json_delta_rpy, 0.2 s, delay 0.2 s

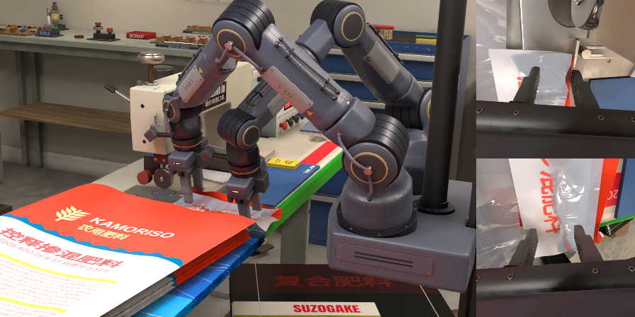R 335 137 25, 0 -37 -93, 0 -93 37, 49. L 499 90 36, 0 -24 -97, -1 -97 24, 42. Base. Camera -225 1556 586, 37 -89 -28, -92 -39 2

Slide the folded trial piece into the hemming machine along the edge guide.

{"left": {"position": {"x": 0.4, "y": 3.3, "z": 0.3}, "rotation": {"roll": -1.7, "pitch": 0.2, "yaw": -0.4}, "grip": 0.29}}
